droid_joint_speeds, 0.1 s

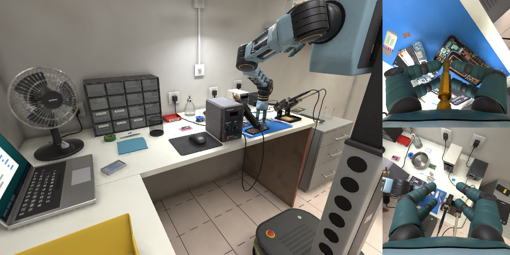R joints 74 80 -59 134 79 -68 121, 470 -222 1169, 58 27 -77, 42 -91 0, 35, tips 19 -26 131, 19 26 131, -19 26 131, -19 -26 131. L joints 69 4 -112 68 -103 61 -156, 432 -13 788, 0 0 -100, -68 74 0, 14, tips 19 15 109, 19 -15 109, -19 -14 109, -19 14 109. Torso joints 784. Base. Camera -353 844 1214, 82 -41 -39, -46 -89 -2

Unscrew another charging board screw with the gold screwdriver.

[0.00, 0.00, 0.00, 0.00, 0.00, 0.00, 0.00, 0.69, 0.000, 0.000, 0.000, 0.000, 0.000, 0.000, 0.000, 0.000, 0.000, 0.000, 0.000, 0.000, 0.00, 0.00, 0.00, 0.00, 0.00, 0.00, 0.00, 0.93, 0.000, -0.056, 0.000, 0.000, 0.048, 0.002, 0.000, 0.050, -0.001, 0.000, -0.048, 0.004, 0.000, 0.000, 0.000, 0.00]
